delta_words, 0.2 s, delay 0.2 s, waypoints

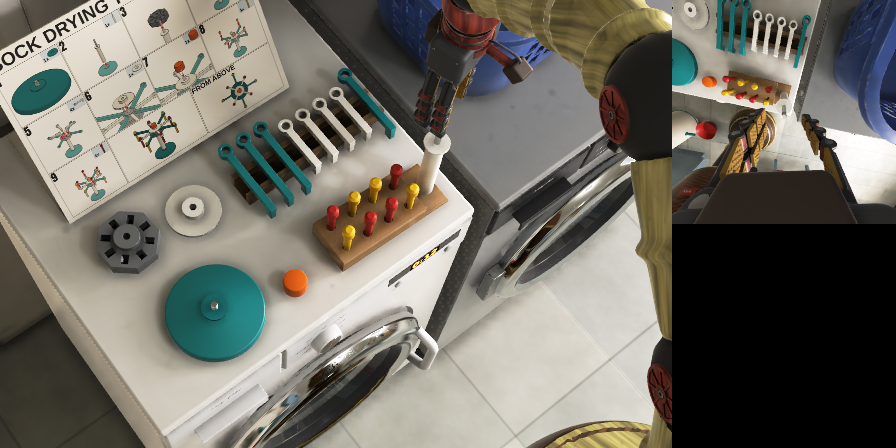R 216 1232 739, 0 100 0, 60 0 80, 58. Base. Camera 1496, 5 91 41, 100 -5 0

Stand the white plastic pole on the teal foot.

R right 2 down 86 near 2 tipaway 0 B499500500
